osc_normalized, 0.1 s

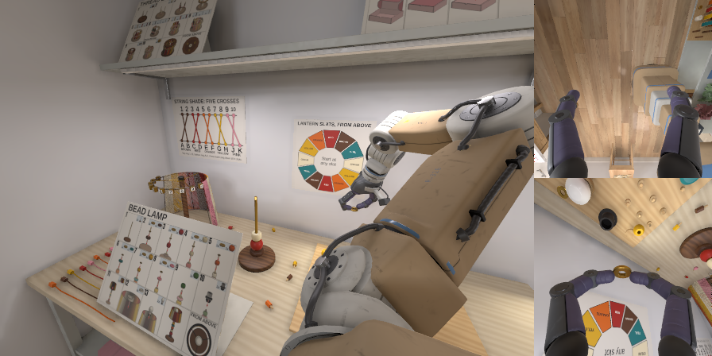R 20 -770 229, 23 -35 -91, 83 56 0, 19, tips 0 -19 130, 0 17 131. L 435 362 254, 0 0 -100, 0 -100 0, 126, tips 0 75 146, 0 -74 147. Base. Head -69 19. Camera 58 -89 551, 34 -88 -33, -93 -36 0

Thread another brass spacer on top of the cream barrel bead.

[0.128, 0.033, 0.059, 0.001, -0.001, 0.027, 0.93, 0.000, 0.000, 0.000, 0.000, 0.000, 0.000, 0.000, 0.000, 0.000, 0.000, 0.000, 0.000, -1.00, 0.000, 0.000, 0.000, 0.000, 0.000, 0.000, 0.000, 0.000, 0.000, 0.000, 0.000]
